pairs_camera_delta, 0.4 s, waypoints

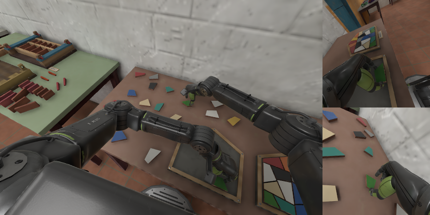R 155 -43 748, -1 61 79, -25 -77 59, 26, tips 15 18 124, 15 75 126, 6 43 74, -10 41 66, -21 39 60. L 217 271 500, -4 78 62, -99 -14 11, 29, tips 15 -15 124, 14 -72 125, 6 -46 62, -10 -43 56, -22 -41 51. Base. Camera 604, 0 -61 -79

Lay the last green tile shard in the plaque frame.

R: position x=-1 y=+12 z=+16 rotation rx=+0.0 ry=+0.6 rz=+0.1 grip=+1 thumb thumb_x=+0 thumb_y=-1 thumb_z=+0 index index_x=+0 index_y=+1 index_z=+0 middle middle_x=+0 middle_y=+0 middle_z=+0 ring ring_x=+0 ring_y=+0 ring_z=+0 little little_x=+0 little_y=+0 little_z=+0 | L: position x=+5 y=+7 z=+11 rotation rx=-1.5 ry=+0.8 rz=-0.6 grip=-15 thumb thumb_x=+1 thumb_y=-15 thumb_z=-2 index index_x=+3 index_y=+15 index_z=-3 middle middle_x=+0 middle_y=+0 middle_z=+0 ring ring_x=+0 ring_y=+1 ring_z=+0 little little_x=+1 little_y=+1 little_z=+1 | base forward=+0 left=+0 turn_left=+0.0
